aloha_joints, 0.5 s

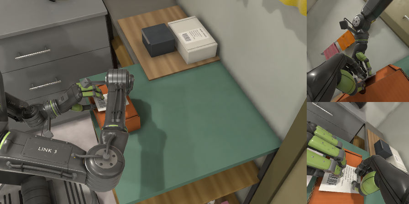R joints 73 31 -85 101 77 -52 -3, 450 9 845, 0 1 -100, 31 95 1, 22, tips 16 30 123, 21 67 124, 4 67 124, -12 70 122, -27 72 109. L joints -12 10 -56 117 -96 -56 83, 372 4 861, 88 -1 -47, -47 -4 -88, 27, tips 15 -23 124, 21 -65 125, 4 -64 125, -12 -66 121, -28 -68 110. Torso joints 370. Base. Camera 295 -752 1728, 22 60 -77, 93 -37 -1
[-0.201, 0.172, -0.977, 2.045, -1.679, -0.970, 1.444, 0.28, 0.015, -0.023, 0.124, 0.021, -0.065, 0.125, 0.004, -0.064, 0.125, -0.012, -0.066, 0.121, -0.028, -0.068, 0.110, 1.278, 0.536, -1.482, 1.760, 1.346, -0.903, -0.050, 0.23, 0.016, 0.030, 0.123, 0.021, 0.067, 0.124, 0.004, 0.067, 0.124, -0.012, 0.070, 0.122, -0.027, 0.072, 0.109, 0.370, 0.000, 0.000, 0.000]

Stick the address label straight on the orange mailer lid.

[-0.198, 0.165, -0.969, 2.062, -1.658, -0.960, 1.414, 0.25, 0.014, -0.026, 0.124, 0.021, -0.066, 0.126, 0.004, -0.065, 0.125, -0.012, -0.065, 0.122, -0.028, -0.068, 0.109, 1.266, 0.534, -1.491, 1.749, 1.343, -0.899, -0.059, 0.29, 0.016, 0.027, 0.124, 0.021, 0.069, 0.125, 0.004, 0.069, 0.125, -0.012, 0.070, 0.122, -0.027, 0.072, 0.109, 0.370, 0.000, 0.000, 0.000]
